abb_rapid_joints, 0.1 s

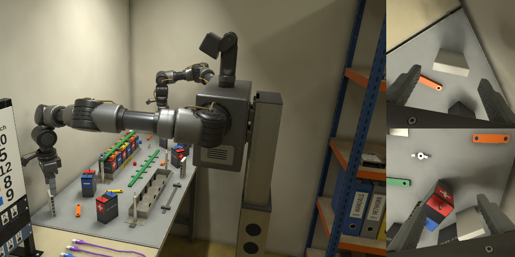R joints 106 64 -118 83 -77 8 -92, 490 -564 144, 0 -1 -100, 35 -94 1, 75. L joints 94 13 -117 46 -74 21 -7, 673 252 124, 0 0 -100, 74 -67 0, 84. Torso joints 775. Base. Camera -57 1128 749, 19 -92 -33, -98 -21 5
T_ROB_R: MoveAbsJ [105.6,63.6,-118.4,82.8,-76.6,8.2,-91.8], vmax, fine, tool0;
T_ROB_R: g_MoveTo 75.0;
T_ROB_L: MoveAbsJ [94.4,12.5,-117.3,45.7,-73.7,21.3,-6.9], vmax, fine, tool0;
T_ROB_L: g_MoveTo 84.0;
Set_torso [775.2];
Set_base [0.0,0.0,0.0];

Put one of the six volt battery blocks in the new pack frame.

T_ROB_R: MoveAbsJ [105.9,66.0,-117.6,88.8,-77.0,6.8,-65.3], vmax, fine, tool0;
